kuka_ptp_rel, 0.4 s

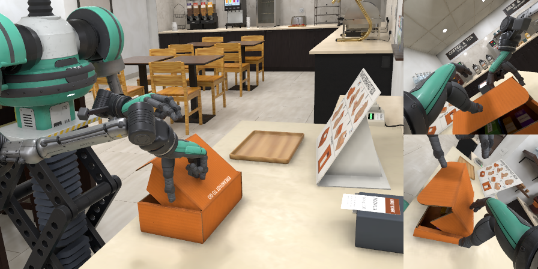R joints 41 37 -33 84 88 -76 -57, 511 -147 121, 2 16 -99, 19 97 16, 85, tips 15 -3 124, 23 97 125, 6 97 125, -9 41 66, -21 39 59. L joints 9 12 -59 125 -57 -64 57, 417 -59 216, 76 -10 -64, -63 8 -77, 85, tips 15 3 124, 23 -96 125, 7 -97 125, -10 -40 66, -21 -39 60. Torso joints 355. Base. Camera 943 -921 495, -43 86 -28, 90 43 -5

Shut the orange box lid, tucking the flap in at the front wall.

R: PTP_REL {A1 0.03, A2 -0.01, A3 0.03, A4 -0.08, A5 0.04, A6 -0.04, A7 -0.06}
R: GRIP(84.8)
L: PTP_REL {A1 -1.03, A2 0.47, A3 -0.77, A4 -0.51, A5 -1.82, A6 0.34, A7 1.61}
L: GRIP(85.1)
